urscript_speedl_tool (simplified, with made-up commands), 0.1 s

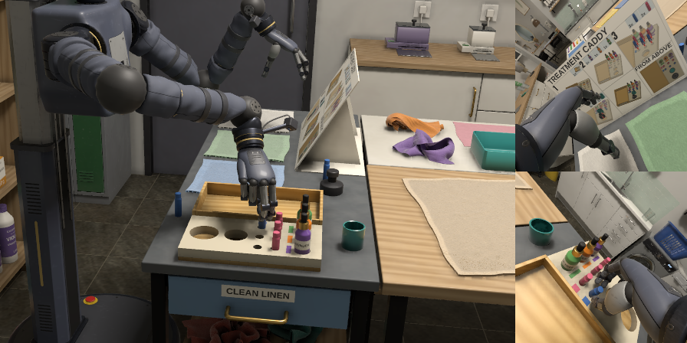R 34 622 1298, 2 100 -7, 26 -7 -96, 24, tips 15 27 124, 24 66 126, 6 66 125, -10 40 63, -21 39 58. L 98 489 1979, 0 100 0, -99 0 11, 96, tips 15 12 123, 21 -106 124, 4 -106 125, -13 -107 122, -28 -104 102. Base. Camera 689, 1 38 93, 100 -4 0

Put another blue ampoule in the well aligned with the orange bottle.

right: speedl(in_tool([0.000, 0.000, 0.000, 0.00, 0.00, 0.00]), a=5)
right: rq_move(192)
right: set_thumb([0.000, 0.000, 0.000])
right: set_index([0.000, 0.000, 0.000])
right: set_middle([0.000, 0.000, 0.000])
right: set_ring([0.001, -0.001, 0.011])
right: set_little([0.000, 0.000, 0.000])
left: speedl(in_tool([0.000, 0.000, 0.000, 0.00, 0.00, 0.00]), a=5)
left: rq_move(0)
left: set_thumb([0.000, 0.000, 0.000])
left: set_index([0.000, 0.000, 0.000])
left: set_middle([0.000, 0.000, 0.000])
left: set_ring([0.000, 0.000, 0.000])
left: set_little([0.000, 0.000, 0.000])
set_base([0.000, 0.000, 0.00])
